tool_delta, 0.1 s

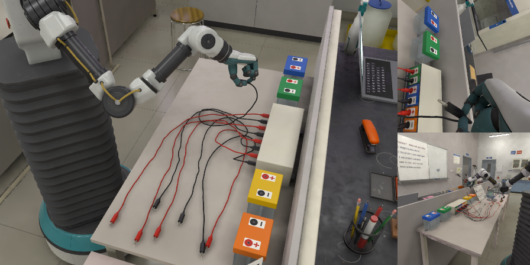R 163 719 1013, 35 88 -32, 82 -12 56, 0, tips 17 36 106, 19 53 108, 7 45 62, -10 43 55, -22 42 51. Base. Camera 1019, 0 67 74, 100 0 0

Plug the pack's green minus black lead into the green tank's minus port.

R499501500501499504500t501504498i501495498m500500500r500499500l500500500 B500500500
